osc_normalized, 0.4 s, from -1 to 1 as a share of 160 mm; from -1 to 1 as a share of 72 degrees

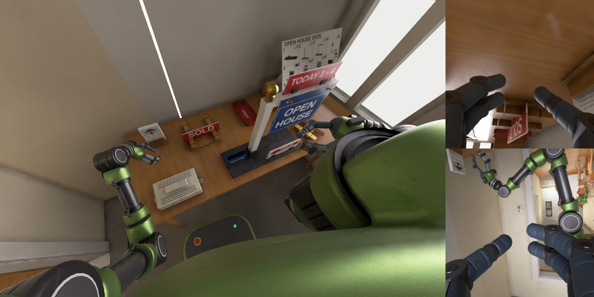R 248 -324 1076, 18 97 -16, -98 19 1, 16, tips 0 -17 145, 12 16 146, -12 16 146. L 555 168 776, 17 -49 -86, 96 28 3, 31, tips 0 25 146, 12 -24 147, -12 -24 147. Base. Camera 97 -24 1420, 50 -18 -85, -34 -94 0

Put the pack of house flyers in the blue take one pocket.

[0.000, 0.000, 0.000, 0.000, 0.000, 0.000, 0.74, 0.000, 0.000, 0.000, 0.000, 0.000, 0.000, 0.000, 0.000, 0.000, 0.236, -0.003, 0.361, -0.067, -0.019, -0.068, 0.50, 0.000, 0.000, 0.000, 0.000, 0.000, 0.000, 0.000, 0.000, 0.000, 0.000, 0.000, 0.000]
